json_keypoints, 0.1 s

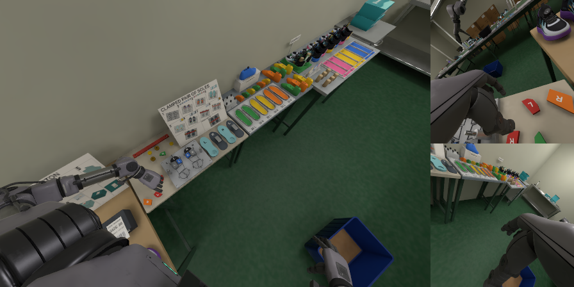R 296 -373 219, 0 0 -100, 100 0 0, 96, tips 15 -12 123, 26 105 124, 5 106 125, -16 106 122, -40 102 103. L 160 386 82, 3 -3 -100, -2 100 -3, 34, tips 15 -12 124, 24 -80 126, 5 -43 74, -11 -40 66, -27 -37 59. Base. Head 32 64. Camera 213 33 918, 37 23 -90, 53 -85 0
{"right": {"points": [296.3, -373.2, 339.4, 238.2, -373.1, 219.4, 354.2, -373.1, 219.4], "thumb": [15.0, -12.0, 123.1], "index": [25.9, 105.4, 124.4], "middle": [5.0, 106.3, 125.3], "ring": [-16.1, 106.2, 121.7], "little": [-39.7, 102.0, 103.2]}, "left": {"points": [155.7, 389.6, 202.3, 158.9, 413.1, 81.5, 160.2, 358.7, 83.3], "thumb": [15.2, -12.4, 124.5], "index": [23.5, -80.3, 125.6], "middle": [5.0, -43.3, 74.2], "ring": [-11.3, -39.8, 65.6], "little": [-27.0, -37.5, 59.5]}, "base": [0.0, 0.0, 0.000], "head": [0.557, 1.116]}

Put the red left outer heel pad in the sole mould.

{"right": {"points": [296.3, -373.1, 339.5, 238.3, -373.2, 219.5, 354.3, -373.1, 219.5]}, "left": {"points": [127.6, 383.8, 169.9, 127.6, 410.6, 49.9, 128.5, 356.3, 50.0], "thumb": [14.6, -11.8, 123.9], "index": [23.8, -80.0, 125.9], "middle": [5.0, -43.3, 73.7], "ring": [-11.5, -40.0, 65.2], "little": [-27.1, -37.5, 59.1]}}
